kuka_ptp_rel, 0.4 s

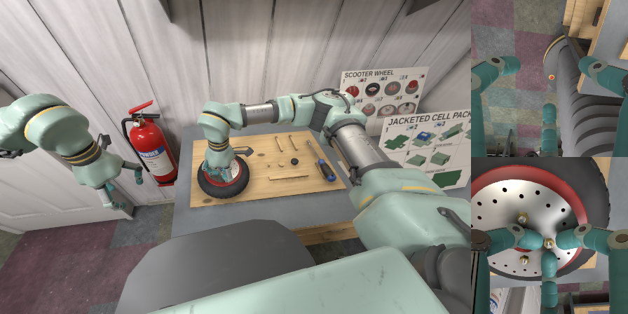R joints 85 21 -92 108 -130 107 95, 439 -43 75, 0 0 -100, -75 66 0, 17, tips 0 -16 133, 14 8 133, -15 8 133. L joints 98 54 -94 127 -120 108 -19, 393 241 148, 1 0 -100, 54 -84 0, 70, tips 0 43 147, 37 -21 147, -37 -21 147. Torso joints 391. Base. Head -13 49. Camera 102 -15 562, 63 -14 -76, -22 -98 0

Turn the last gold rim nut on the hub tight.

R: PTP_REL {A1 5.03, A2 -0.73, A3 -6.59, A4 -0.02, A5 6.44, A6 -8.10, A7 -43.80}
R: GRIP(16.3)
R: SET_middle({middle_x 1.5, middle_y -0.2, middle_z 0.0})
L: GRIP(69.9)
